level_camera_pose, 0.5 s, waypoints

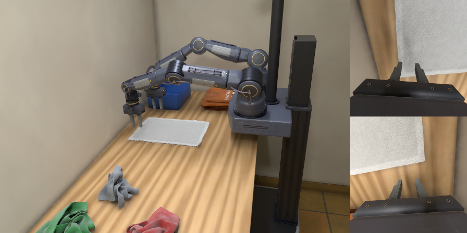R -146 747 1796, 7 100 -3, -92 8 39, 35. L -250 747 1554, 7 100 -3, 92 -8 -38, 35. Base. Camera 809, -2 41 91, 100 5 0
R464687699507600497408508539035 L438687638507600497592492462035 B500500500

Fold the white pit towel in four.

R463687699508600497408508539035 L437687638508600497592492462035 B547506549
